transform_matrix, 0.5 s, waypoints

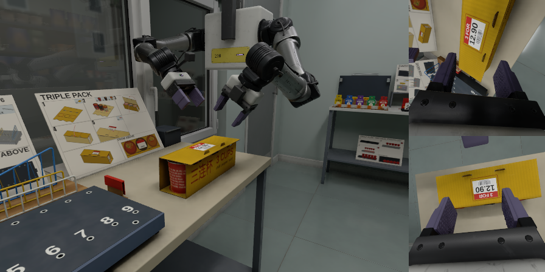R 590 134 238, -1 68 -73, 100 2 0, 72. L 598 269 211, 1 -57 -82, -1 82 -57, 60. Base. Camera 1228 600 321, -81 -53 -24, -55 84 0
right matrix: -0.020 1.000 -0.014 0.590 0.732 0.024 0.681 0.134 0.681 0.004 -0.732 0.238; gripper: 0.072
left matrix: -1.000 -0.015 0.008 0.598 -0.017 0.820 -0.572 0.269 0.002 -0.572 -0.820 0.211; gripper: 0.060
base: 0.000 0.000 0.000

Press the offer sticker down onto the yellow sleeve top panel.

done
